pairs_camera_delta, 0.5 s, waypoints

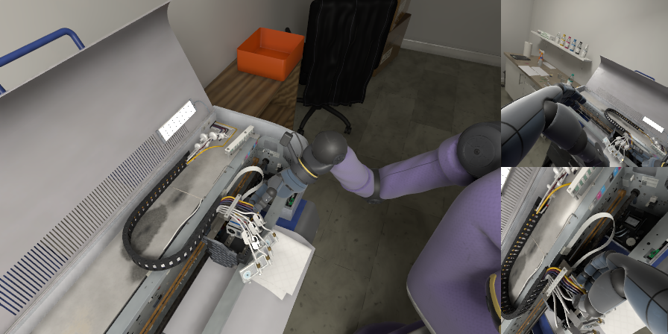R 13 87 719, -66 70 -27, -23 16 96, 17, tips 16 24 106, 26 57 106, 7 57 106. L 238 169 271, -39 -26 88, 89 -35 29, 83, tips 17 11 104, 26 -92 107, 7 -92 107. Camera 585, 0 -70 -72

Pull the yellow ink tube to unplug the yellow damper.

R: position x=+1 y=-2 z=-1 rotation rx=-0.8 ry=+1.2 rz=-1.1 grip=-13 thumb thumb_x=+0 thumb_y=+7 thumb_z=-1 index index_x=+0 index_y=-5 index_z=+0 middle middle_x=+0 middle_y=-5 middle_z=+0 | L: position x=+0 y=+0 z=+0
